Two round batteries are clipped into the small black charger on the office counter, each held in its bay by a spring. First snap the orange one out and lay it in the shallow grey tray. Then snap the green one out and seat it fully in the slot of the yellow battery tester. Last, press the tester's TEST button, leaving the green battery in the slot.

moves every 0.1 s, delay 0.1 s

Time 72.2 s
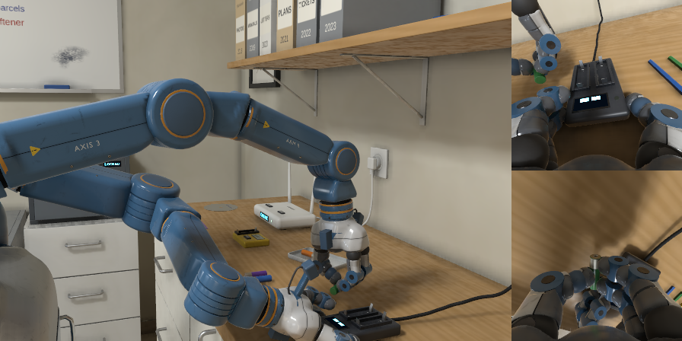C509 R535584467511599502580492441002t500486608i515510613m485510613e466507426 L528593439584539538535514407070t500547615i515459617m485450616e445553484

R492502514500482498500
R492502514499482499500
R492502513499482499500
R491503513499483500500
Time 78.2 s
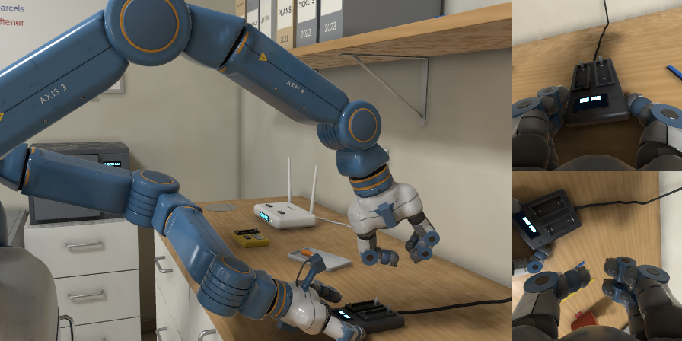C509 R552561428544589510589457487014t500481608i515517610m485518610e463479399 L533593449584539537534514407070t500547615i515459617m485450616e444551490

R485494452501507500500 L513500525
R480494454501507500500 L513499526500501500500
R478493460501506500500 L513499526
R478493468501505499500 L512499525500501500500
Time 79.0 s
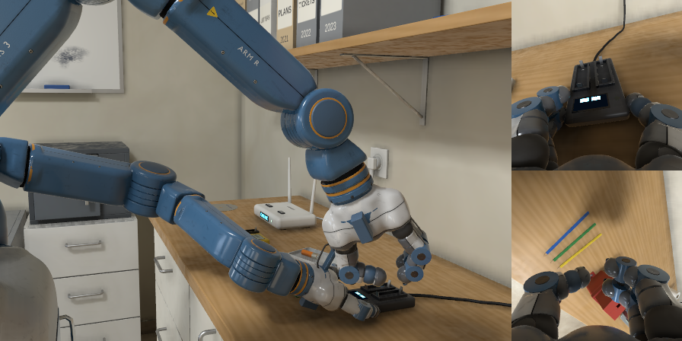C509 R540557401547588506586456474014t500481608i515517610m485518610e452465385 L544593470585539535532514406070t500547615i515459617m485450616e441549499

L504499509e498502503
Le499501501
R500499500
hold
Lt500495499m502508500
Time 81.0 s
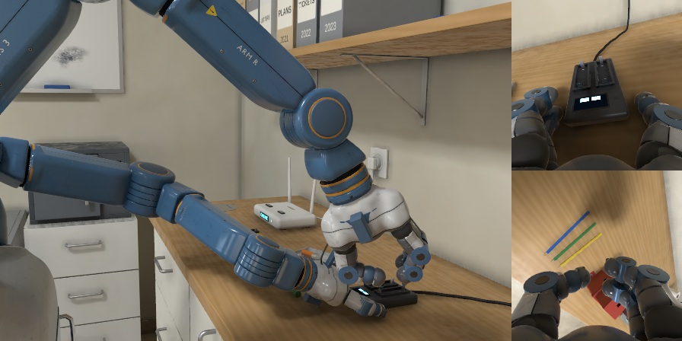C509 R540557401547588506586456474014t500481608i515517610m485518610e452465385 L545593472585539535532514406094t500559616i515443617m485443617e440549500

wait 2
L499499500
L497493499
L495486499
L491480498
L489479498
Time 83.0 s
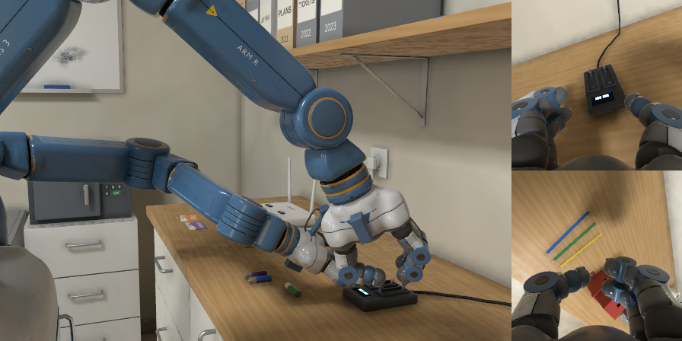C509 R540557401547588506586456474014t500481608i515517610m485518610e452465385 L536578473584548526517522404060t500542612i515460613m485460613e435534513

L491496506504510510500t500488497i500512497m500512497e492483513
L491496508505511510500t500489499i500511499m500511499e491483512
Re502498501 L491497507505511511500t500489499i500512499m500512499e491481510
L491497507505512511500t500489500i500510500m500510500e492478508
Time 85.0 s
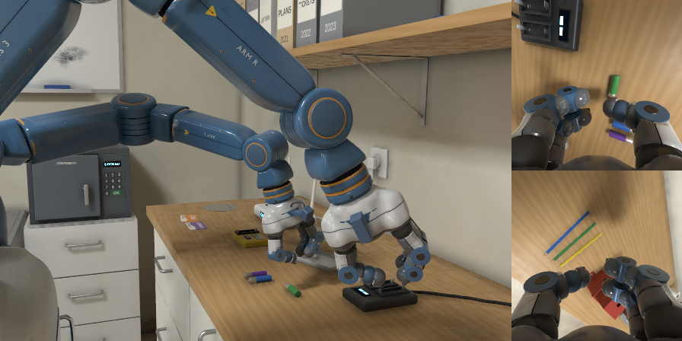C509 R540557401547588506586456474014t500481608i515517610m485518610e452465385 L516580489527596500418523447013t500519607i515483609m485482609e431515517

L493506506504508508500
L494506505503507506500
L495505503502506505500
L497504502502504504500
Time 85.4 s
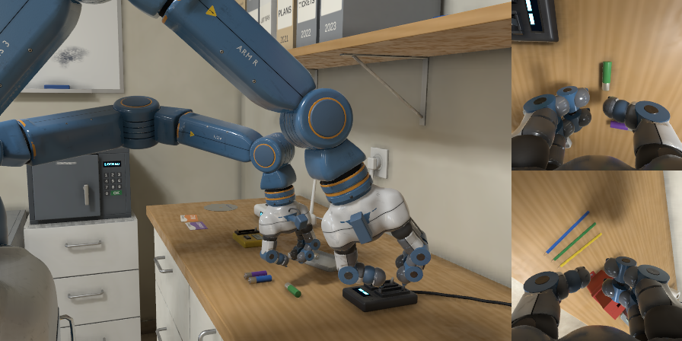C509 R540557401547588506586456474014t500481608i515517610m485518610e452465385 L513583492516599502410516459014t500519607i515483609m485482609e433516515

L498502501
hold
hold
hold
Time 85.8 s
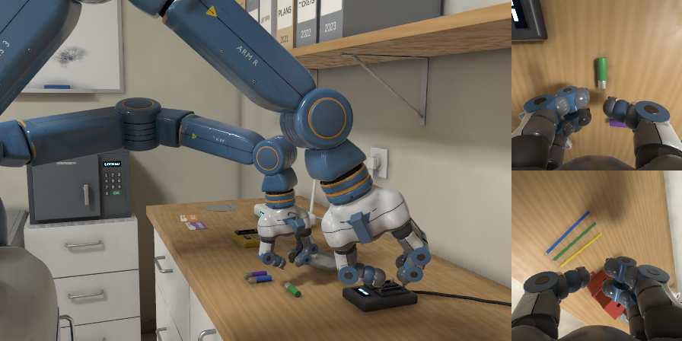C509 R540557401547588506586456474014t500481608i515517610m485518610e452465385 L513584492514599503409514461014t500519607i515483609m485482609e433517515

hold
L500500500
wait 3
L501506493500501503500
L503512486499501507500
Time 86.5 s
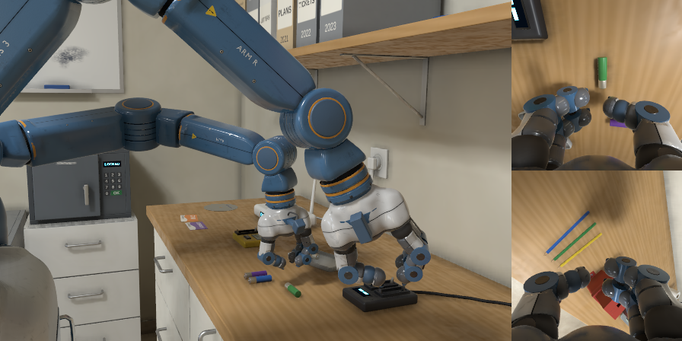C509 R540557401547588506586456474014t500481608i515517610m485518610e452465385 L513584492513599503409513461014t500519607i515483609m485482609e434518513

L503514485499501507500
L503513488499501506500
L501511493
L500509497
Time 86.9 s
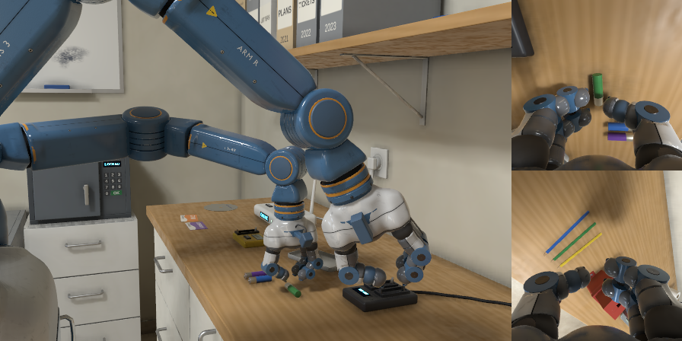C509 R540557401547588506586456474014t500481608i515517610m485518610e452465385 L515590486503600501407504462014t500519607i515483609m485482609e439523506

L500508499
L500507500
L499504500
hold
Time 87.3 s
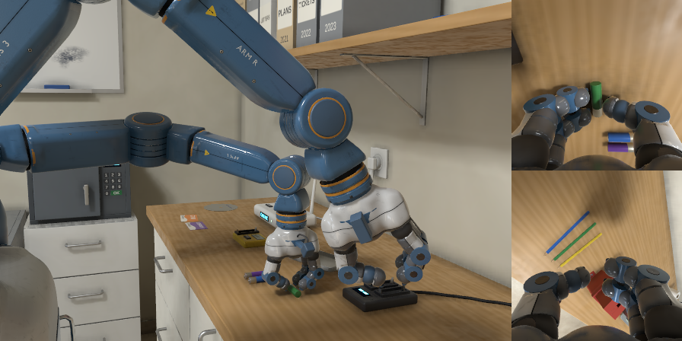C509 R540557401547588506586456474014t500481608i515517610m485518610e452465385 L515594486503600501407504462014t500519607i515483609m485482609e440524506

hold
hold
Lt500496500i500504500m500505500
hold
Lt500495501i500505501m500506501
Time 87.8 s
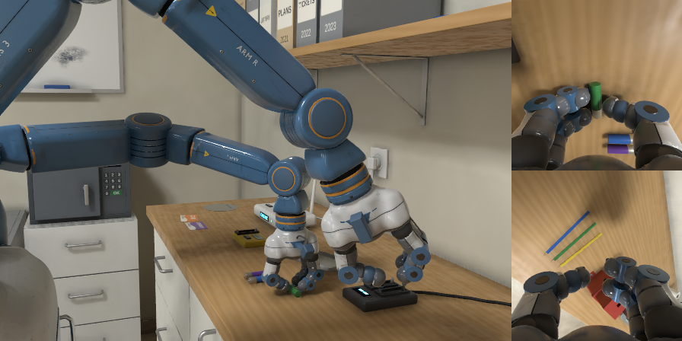C509 R540557401547588506586456474014t500481608i515517610m485518610e452465385 L515594486504600501407504462009t500517608i515485609m485485610e440524506

Lt500495500i500506503m500507502
Lt500495500i500506502m500507501
L500500500t500499499i500503499m500502499
Lt500498498i500503496m500503496
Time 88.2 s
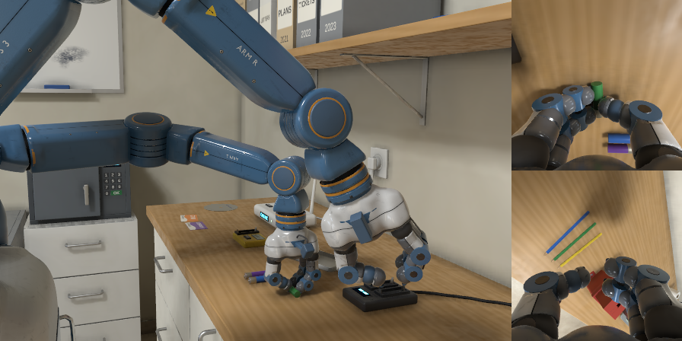C509 R540557401547588506586456474014t500481608i515517610m485518610e452465385 L515593486504600501407504462002t500513609i515488612m485489613e440524506

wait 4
Lt500497498i500504497m500504497
hold
Lt500496497i500505497m500505497
L500501500
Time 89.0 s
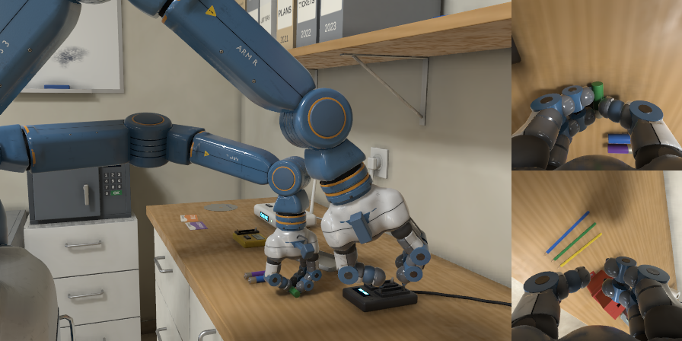C509 R540557401547588506586456474014t500481608i515517610m485518610e452465385 L515594486504600501407504462003t500514608i515488611m485488611e440524506

Lt500495497i500506496m500506496
L500502500
hold
Lt500494496i500507495m500507495
L499503500
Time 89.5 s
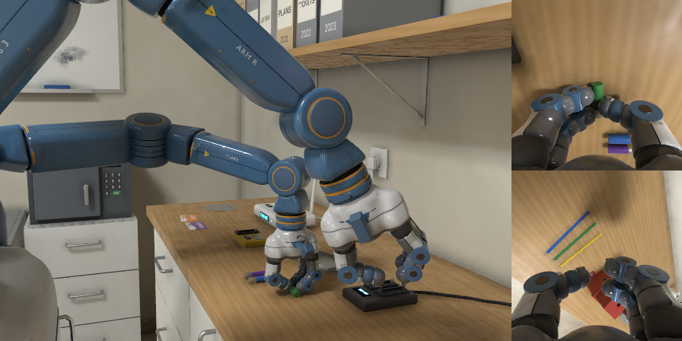C509 R540557401547588506586456474014t500481608i515517610m485518610e452465385 L515594486504600501407504462003t500513608i515488611m485488611e440524506

hold
Lt500493495i500508494m500508494
hold
L500502500
L500500500t500492494i500509493m500509493
L499498500
L499496500t500491493i500510492m500510493
L500495500
L500494499
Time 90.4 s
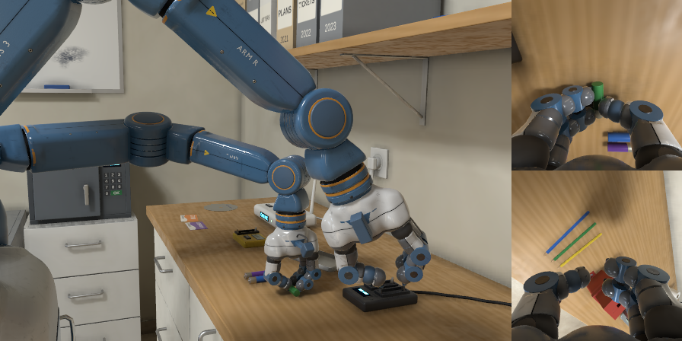C509 R540557401547588506586456474014t500481608i515517610m485518610e452465385 L515593486504600501407504462003t500514608i515488611m485488611e440524506

L500495499t500490492i500511491m500511491
L500497500
hold
hold
hold
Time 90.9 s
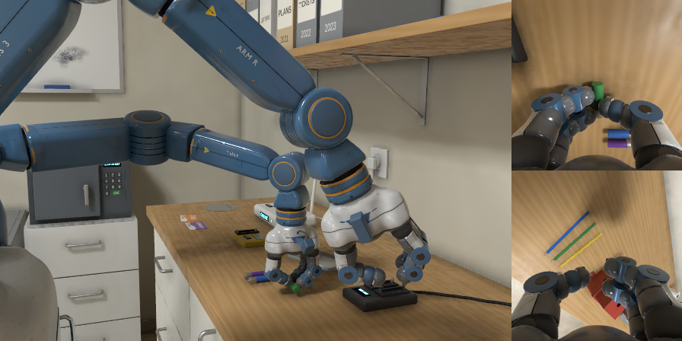C509 R540557401547588506586456474014t500481608i515517610m485518610e452465385 L515592486504600501407504462003t500514608i515488611m485488611e440523506

L499495501500498500500
L498490504501497499500
L496486509501495498500
L494483514501493497500
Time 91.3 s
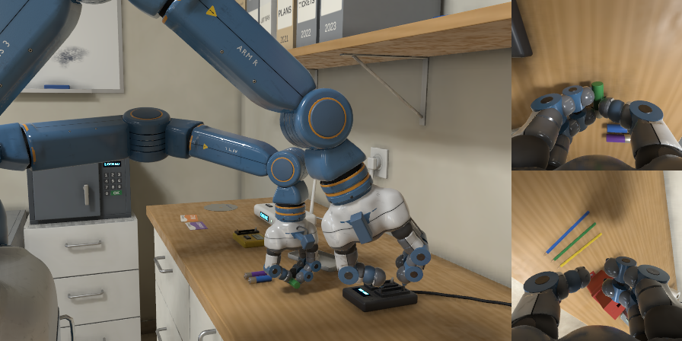C509 R540557401547588506586456474014t500481608i515517610m485518610e452465385 L514588488505600502409506458003t500514608i515488611m485488611e438520508

L493482520502491495500
L492484524503489493500
L491486526503488491500
L490488526503487490500
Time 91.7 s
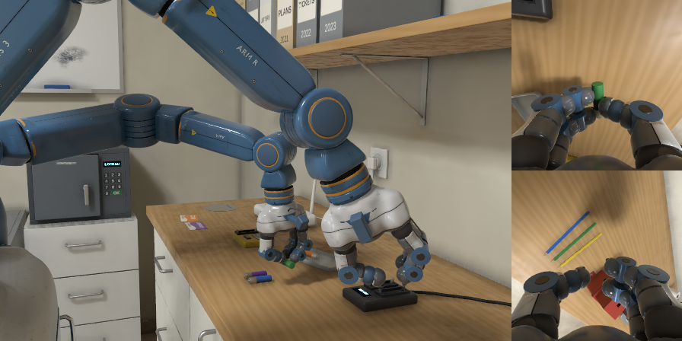C509 R540557401547588506586456474014t500481608i515517610m485518610e452465385 L510581498515599508418516445003t500514608i515488611m485488611e430513517

L490490527503487489500
L490491528504487489500e476487520
L490493528504486489500
L490494528503485488500
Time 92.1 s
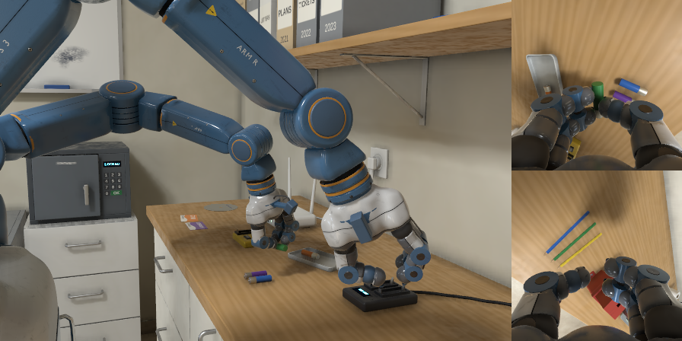C509 R540557401547588506586456474014t500481608i515517610m485518610e452465385 L506577510528594518435533431003t500514608i515488611m485488611e420506525

L490495528503485489500
L490495528502484490500
L490495529502484492500
L490496529502484493500
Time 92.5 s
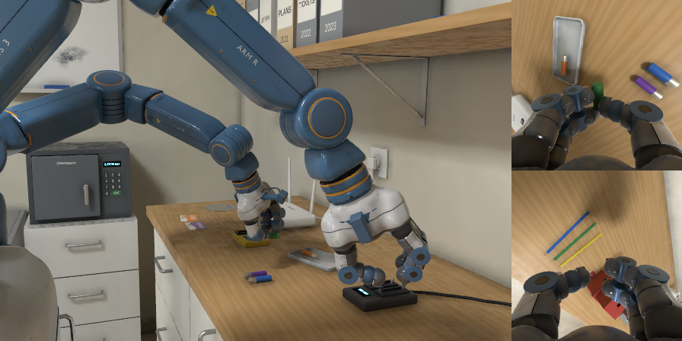C509 R540557401547588506586456474014t500481608i515517610m485518610e452465385 L502575522537588529459544420003t500514608i515488611m485488611e412501529

L490497529501484494500e489499507
L491497528500485495500
L490499529499485497500
L490499529498484499500i500512490m500512490
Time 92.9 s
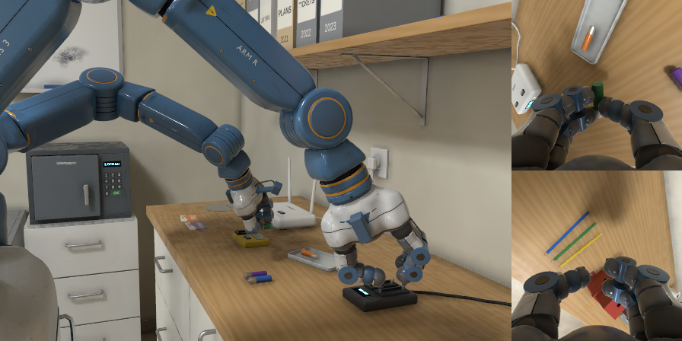C509 R540557401547588506586456474014t500481608i515517610m485518610e452465385 L497574535535586538483546413003t500514608i515488611m485488611e408501532

L491499528498484501500
L491499528498485502500
L491500529497485502500
L490500529496485503500
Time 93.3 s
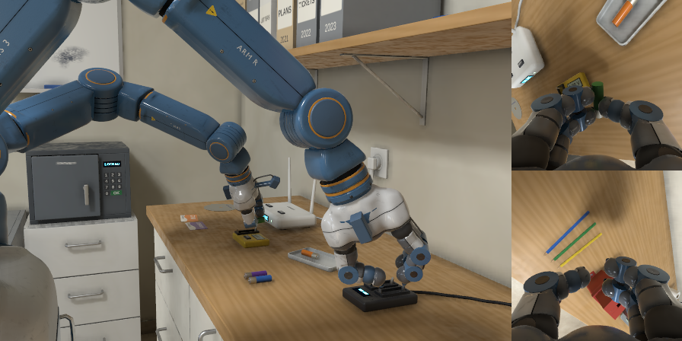C509 R540557401547588506586456474014t500481608i515517610m485518610e452465385 L493574548524588542503542409003t500514608i515488611m485488611e407502533

L490501528496486504500
L490502528497487504500e503511502
L491502529497487504500e504514502
L491503529497488503500
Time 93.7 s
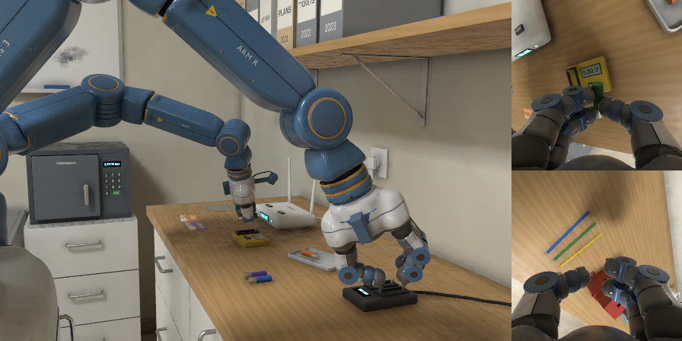C509 R540557401547588506586456474014t500481608i515517610m485518610e452465385 L489575560510591540520537409003t500514608i515488611m485488611e409506533

L491504529498489502500
L490505527499489502500
L491506524500491501500
L494507519500494500500
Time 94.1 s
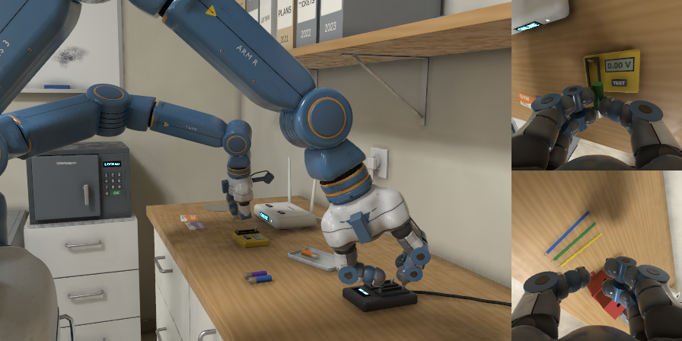C509 R540557401547588506586456474014t500481608i515517610m485518610e452465385 L485578572501592538533536413003t500514608i515488611m485488611e411511534

L496505513501496500500
L497504507501497500500
hold
hold
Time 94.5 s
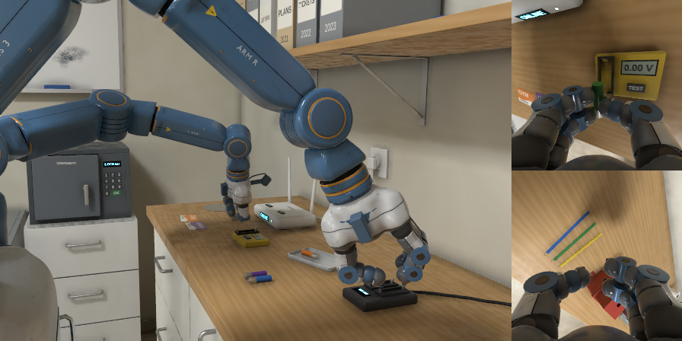C509 R540557401547588506586456474014t500481608i515517610m485518610e452465385 L483580576499592539537536415003t500514608i515488611m485488611e411513534

hold
L500499500
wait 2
L508505504497500503500
L516510509495500506500
L516513507495500505500
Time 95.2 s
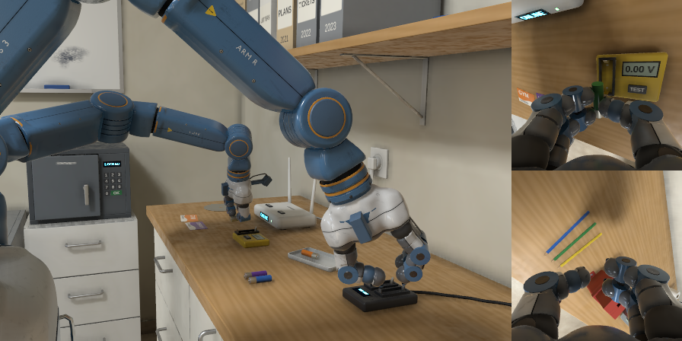C509 R540556401547588506586456474014t500481608i515517610m485518610e452465385 L486581578497593536536535414003t500514608i515488611m485488611e419520529

L509511503497500503500
L502506501499500502500
hold
hold
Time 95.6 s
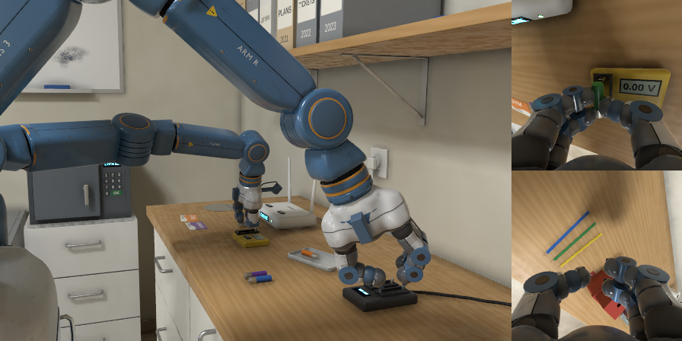C509 R540557401547588506586456474014t500481608i515517610m485518610e452465385 L489585579492594532535533412003t500514608i515488611m485488611e427526523

hold
hold
L500503500
L501507500
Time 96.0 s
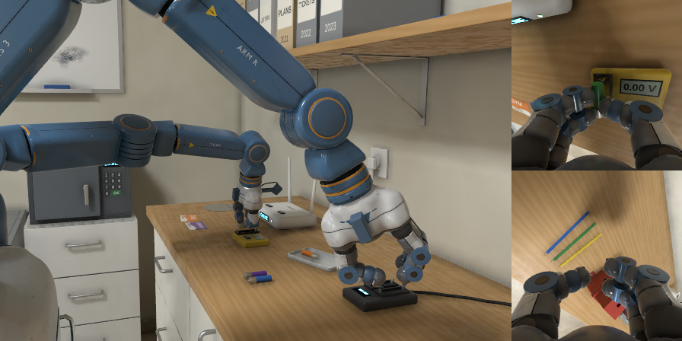C509 R540557401547588506586456474014t500481608i515517610m485518610e452465385 L489585579492594532535533412003t500514608i515488611m485488611e427527523

L501509500
L500507500
L499506499
L499506500
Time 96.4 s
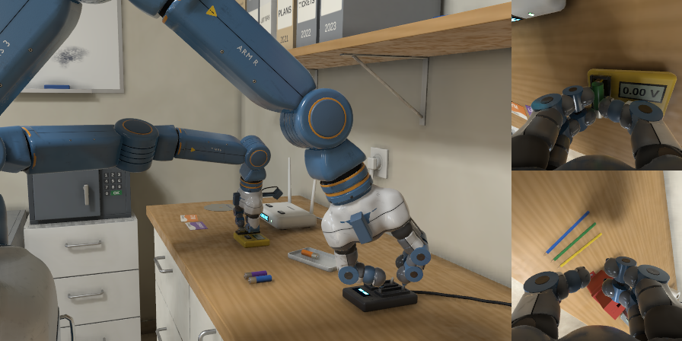C509 R540557401547588506586456474014t500481608i515517610m485518610e452465385 L490589579492594532535533412003t500514608i515488611m485488611e428529522

Lt500490493i500512489
hold
hold
L499503500t500495497i500507495m500507495
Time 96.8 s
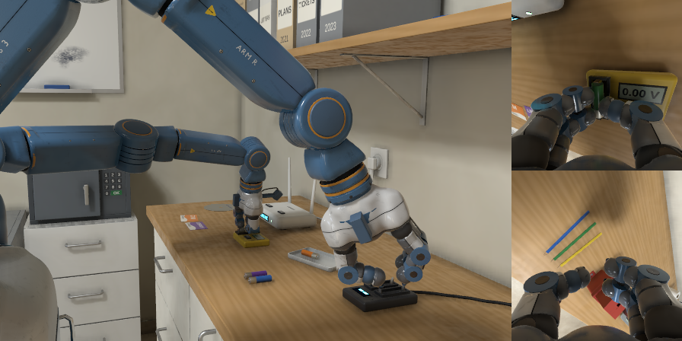C509 R540557401547588506586456474014t500481608i515517610m485518610e452465385 L490589579492594532535533412003t500514608i515488611m485488611e428529522

L499501500t500500499i500500501m500501500
L499500500t500501500i500499499m500498499
L499499500t500502500i500497499m500497499
L499497500t500503500i500496499m500497498
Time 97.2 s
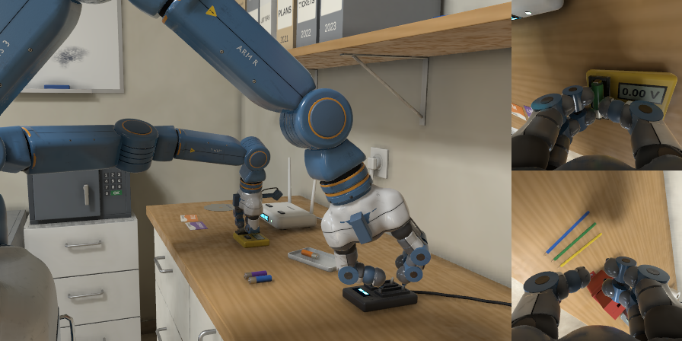C509 R540557401547588506586456474014t500481608i515517610m485518610e452465385 L490589579492594532535533412004t500514607i515488611m485488611e427529523

L500495500m500497499
L500493501500500499500t500502500
L500492501500500498500i500499500
L499493503501501497500
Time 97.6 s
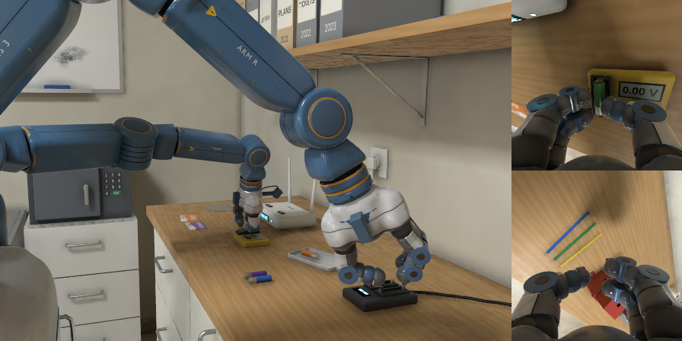C509 R540557401547588506586456474014t500481608i515517610m485518610e452465385 L490587579493594532535533412009t500516607i515484610m485485609e426527524

L499494504501501497500
L499497505501501498500
L500500505
L500502503
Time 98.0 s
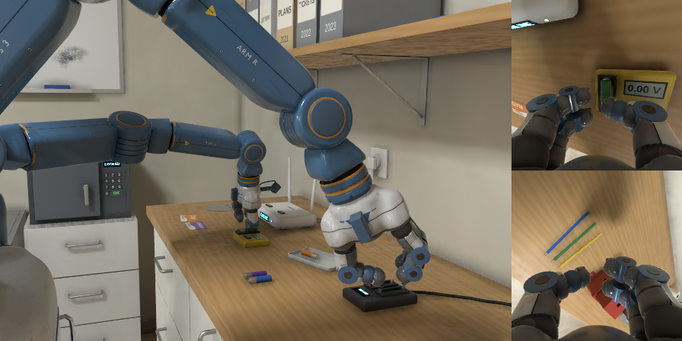C509 R540557401547588506586456474014t500481608i515517610m485518610e452465385 L489585581497594534535533412010t500517608i515484610m485485610e424525526

L500504501500500499500
L499504500
L499504500
L499503500
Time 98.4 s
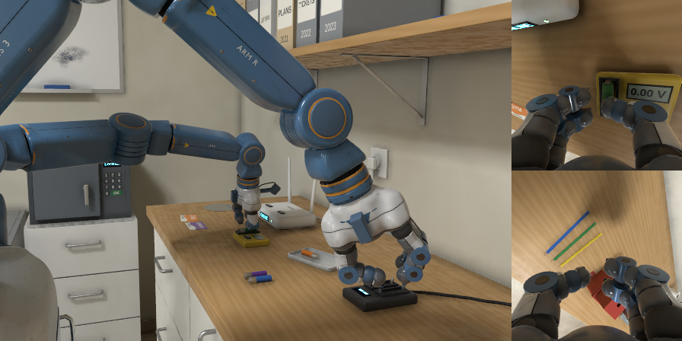C509 R540557401547588506586456474014t500481608i515517610m485518610e452465385 L489587582497594534535533412010t500517607i515484610m485484610e423526526

L499504500
Lt500501502
L499502500
L499497500t500503503
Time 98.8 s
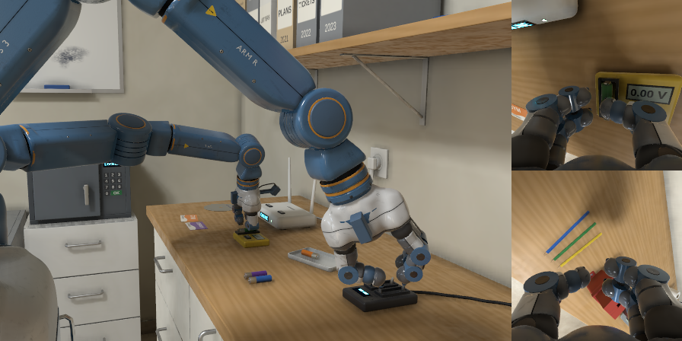C509 R540557401547588506586456474014t500481608i515517610m485518610e452465385 L489587582498594534535533412008t500515606i515484610m485484610e423526526

L499492500
L499484497
L498478494501500499500t500501500
L498483490504500495500t500500499
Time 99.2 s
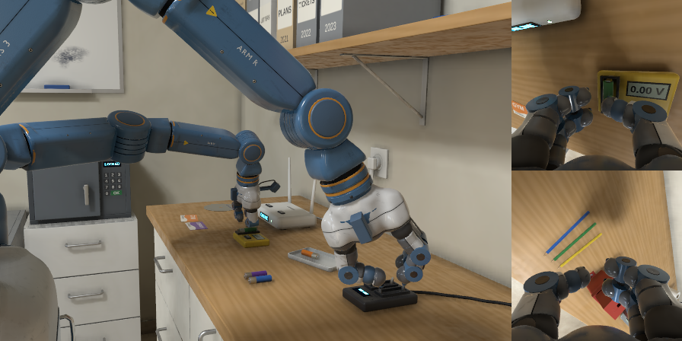C509 R540557401547588506586456474014t500481608i515517610m485518610e452465385 L489582581498594534535533412011t500518609i515484610m485484610e421521528

L498491487507500490500t500499499
L497496484509500488500
L496497481510499487500
L497498479510500486500
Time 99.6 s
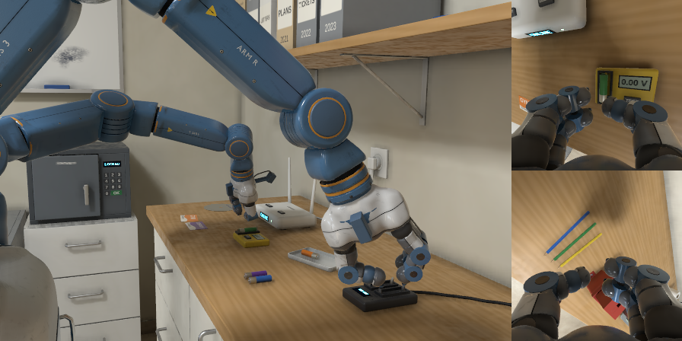C509 R540557401547588506586456474014t500481608i515517610m485518610e452465385 L488579575511589545541538417010t500517608i515484610m485484610e408509535

L497499479510500486500
L497499480510500486500
L497498481509500487500
L498499487506500491500
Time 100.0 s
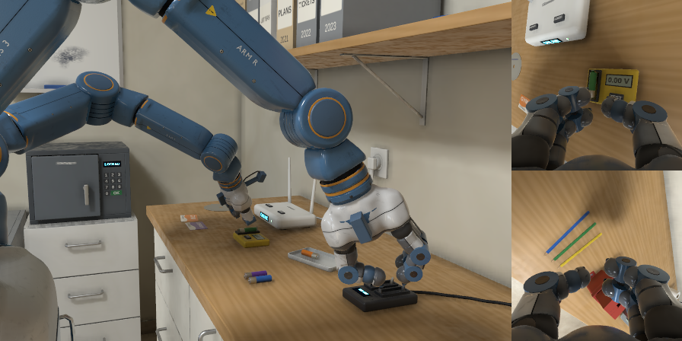C509 R540557401547588506586456474014t500481608i515517610m485518610e452465385 L487578566528576559549541423010t500517608i515484610m485484610e402501535

L499500495
hold
hold
hold
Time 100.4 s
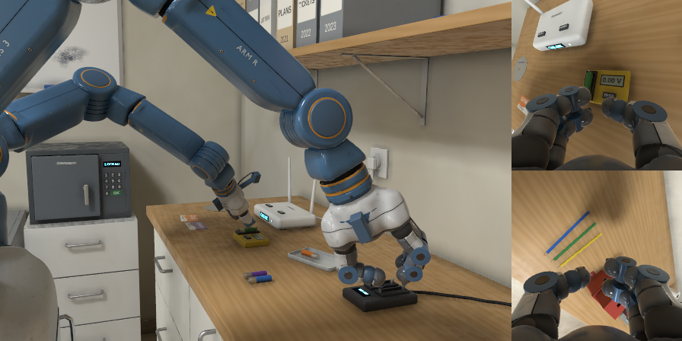C509 R540557401547588506586456474014t500481608i515517610m485518610e452465385 L487578564532572561551541425010t500517608i515484610m485484610e402501535

Lt500496501i500500502m500500502
Lt500488503i499498508m500498508
Lt500481503i498491513m500491513
Lt500477497i497489512m499489512
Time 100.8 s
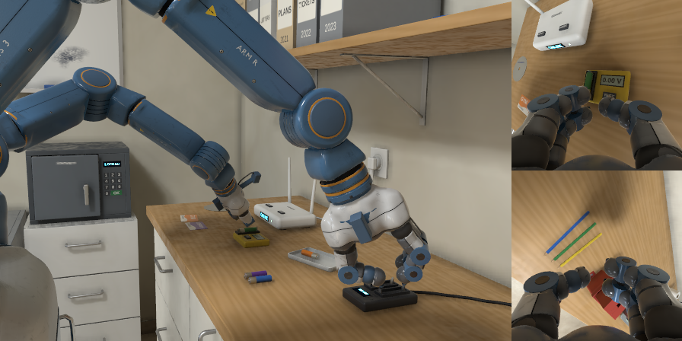C509 R540557401547588506586456474014t500481608i515517610m485518610e452465385 L487578564532572561551541425005t500508612i515481617m485481617e402501535

Lt500481494i498495507m499495507
Li499497503m499496503
Lt500495497i499504500m500504500
Lt500498499i500505498m500504498
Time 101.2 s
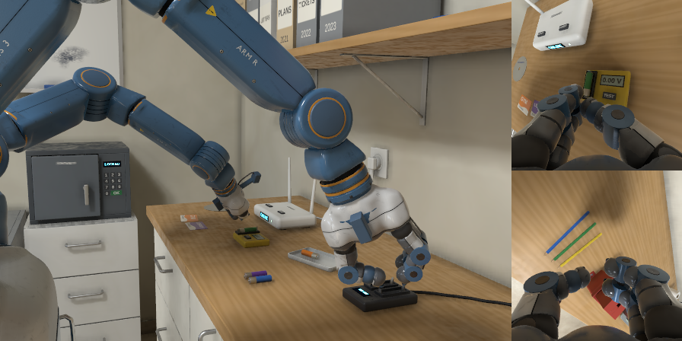C509 R540557401547588506586456474014t500481608i515517610m485518610e452465385 L487578564532572561551541425000t500491607i513474624m484474624e402501535

Lt500503503i501505492m500505493
Lt500506505i502500482m501500482
Lt500509506i502495474m501494476
Lt500507505i502492479m501492478
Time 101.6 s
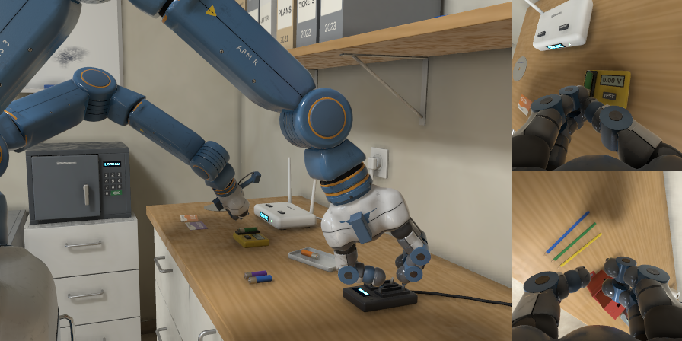C509 R540557401547588506586456474014t500481608i515517610m485518610e452465385 L487578564532572561551541425000t500495610i515480610m484480609e402501535

Lt500506504
Lm500495494
Li500496498m500497498
L500500500i500498498m500498499
